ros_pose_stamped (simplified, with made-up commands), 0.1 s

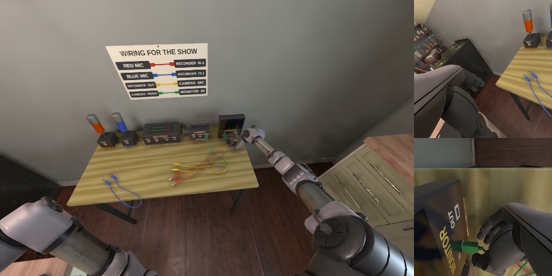R 555 -611 52, 95 23 -20, -20 1 -98, 25, tips 15 27 124, 22 67 125, 5 67 125, -11 40 66, -27 38 59. L 586 204 310, 9 -4 -100, -93 -36 -7, 96, tips 15 12 123, 26 -105 124, 5 -106 125, -16 -106 122, -40 -102 103. Base. Head -46 49. Camera 215 -56 780, 46 -47 -75, -72 -70 0
right_pose: {position: {x: 0.5546, y: -0.6112, z: 0.0519}, orientation: {x: -0.593, y: 0.496, z: -0.378, w: 0.508}}
right_gripper: {position: 0.0254}
right_thumb: {thumb_x: 0.0150, thumb_y: 0.0266, thumb_z: 0.1240}
right_index: {index_x: 0.0222, index_y: 0.0668, index_z: 0.1251}
right_middle: {middle_x: 0.0050, middle_y: 0.0671, middle_z: 0.1249}
right_ring: {ring_x: -0.0113, ring_y: 0.0400, ring_z: 0.0662}
right_little: {little_x: -0.0271, little_y: 0.0377, little_z: 0.0591}
left_pose: {position: {x: 0.5861, y: 0.2044, z: 0.3103}, orientation: {x: -0.822, y: 0.567, z: -0.048, w: 0.008}}
left_gripper: {position: 0.0960}
left_thumb: {thumb_x: 0.0150, thumb_y: 0.0120, thumb_z: 0.1231}
left_index: {index_x: 0.0259, index_y: -0.1054, index_z: 0.1244}
left_middle: {middle_x: 0.0050, middle_y: -0.1062, middle_z: 0.1253}
left_ring: {ring_x: -0.0161, ring_y: -0.1063, ring_z: 0.1217}
left_little: {little_x: -0.0397, little_y: -0.1020, little_z: 0.1032}
base: {forward: 0.0000, left: 0.0000, turn_left: 0.000}
head: {pan: -0.797, tilt: 0.852}

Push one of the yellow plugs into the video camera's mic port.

right_pose: {position: {x: 0.5356, y: -0.6166, z: 0.0593}, orientation: {x: -0.609, y: 0.497, z: -0.378, w: 0.489}}
right_gripper: {position: 0.0238}
right_thumb: {thumb_x: 0.0152, thumb_y: 0.0272, thumb_z: 0.1239}
right_index: {index_x: 0.0222, index_y: 0.0660, index_z: 0.1248}
right_middle: {middle_x: 0.0050, middle_y: 0.0664, middle_z: 0.1253}
right_ring: {ring_x: -0.0115, ring_y: 0.0401, ring_z: 0.0664}
right_little: {little_x: -0.0274, little_y: 0.0383, little_z: 0.0589}
left_pose: {position: {x: 0.5860, y: 0.2044, z: 0.3102}, orientation: {x: -0.822, y: 0.567, z: -0.048, w: 0.008}}
base: {forward: 0.0002, left: -0.0001, turn_left: 0.000}
